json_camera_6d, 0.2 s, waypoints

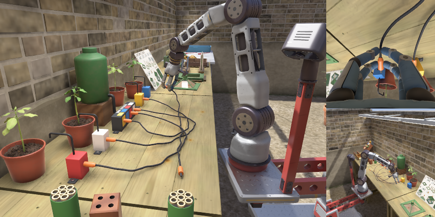R 29 -122 1329, -21 81 55, -53 39 -76, 2, tips 19 -9 148, 18 9 148, -18 12 146, -18 -12 146. Base. Camera 409, -1 -95 -33
{"arm": {"position": [0.029, -0.122, 1.329], "rotation": [0.823, 0.450, -0.346, -0.528, 0.385, -0.757], "gripper": 0.002, "thumb": [0.019, -0.009, 0.148], "index": [0.018, 0.009, 0.148], "middle": [-0.018, 0.012, 0.146], "ring": [-0.018, -0.012, 0.146]}, "base": [0.000, 0.000, 0.000]}

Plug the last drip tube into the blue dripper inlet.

{"arm": {"position": [0.025, -0.127, 1.365], "rotation": [0.905, 0.336, -0.260, -0.395, 0.437, -0.808], "gripper": 0.000, "thumb": [0.018, 0.023, 0.127], "index": [0.018, -0.035, 0.115], "middle": [-0.018, -0.027, 0.120], "ring": [-0.018, 0.027, 0.120]}, "base": [0.000, 0.000, 0.000]}
